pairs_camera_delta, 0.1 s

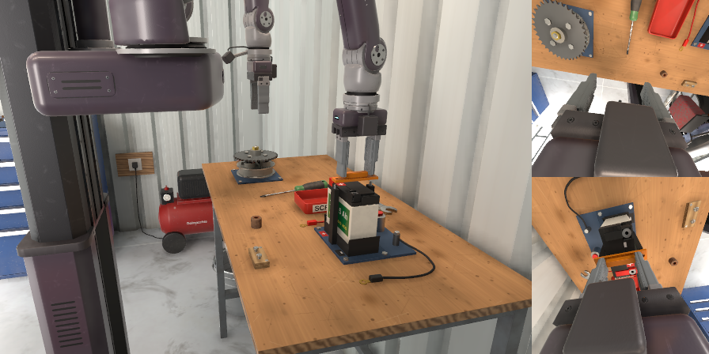R 185 -17 766, 0 95 31, -97 7 -22, 51. L -18 -195 1034, 0 95 31, 24 30 -92, 82. Base. Camera 395, -1 -95 -31

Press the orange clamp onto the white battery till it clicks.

R: position x=-2 y=+2 z=+6 rotation rx=+0.8 ry=-0.2 rz=+0.6 grip=-10 | L: position x=+0 y=+0 z=+0 | base forward=+0 left=+0 turn_left=+0.0
